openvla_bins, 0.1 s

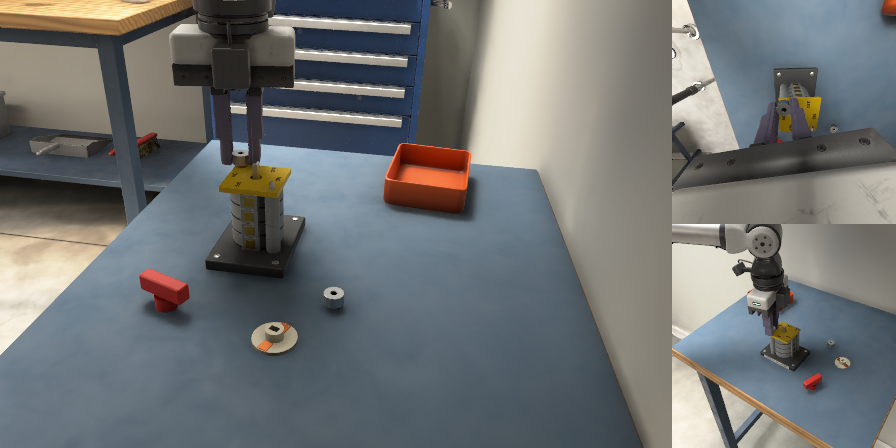R -98 -75 577, -3 87 49, 100 1 5, 17. Camera 322, 3 -87 -49

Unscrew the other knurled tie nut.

128 128 128 129 126 128 74
